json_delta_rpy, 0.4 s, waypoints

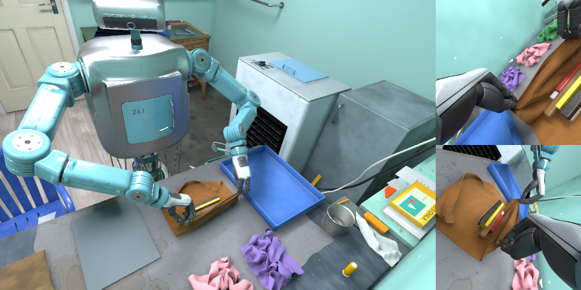R 514 -40 77, 29 3 -96, 6 100 5, 0, tips 16 44 122, 21 55 125, 5 54 125. L 511 197 93, 24 -6 -97, -95 21 -24, 0, tips 13 -40 125, 21 -47 125, 3 -48 126. Base. Camera 945 -253 814, -62 46 -64, 53 84 9

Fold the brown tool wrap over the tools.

{"right": {"position": {"x": -30.6, "y": -0.9, "z": -4.3}, "rotation": {"roll": -0.1, "pitch": -5.8, "yaw": -0.3}, "thumb": {"thumb_x": 1.7, "thumb_y": 17.6, "thumb_z": -8.1}, "index": {"index_x": -1.3, "index_y": -16.9, "index_z": -7.4}, "middle": {"middle_x": -0.5, "middle_y": -5.9, "middle_z": -3.6}}, "left": {"position": {"x": -34.5, "y": 2.8, "z": -6.2}, "rotation": {"roll": 0.2, "pitch": 0.1, "yaw": 0.1}, "thumb": {"thumb_x": 5.1, "thumb_y": -25.3, "thumb_z": -10.9}, "index": {"index_x": -2.0, "index_y": 15.5, "index_z": -7.2}, "middle": {"middle_x": 1.6, "middle_y": 8.9, "middle_z": -5.1}}, "base": {"forward": -0.2, "left": 0.0, "turn_left": 0.0}}
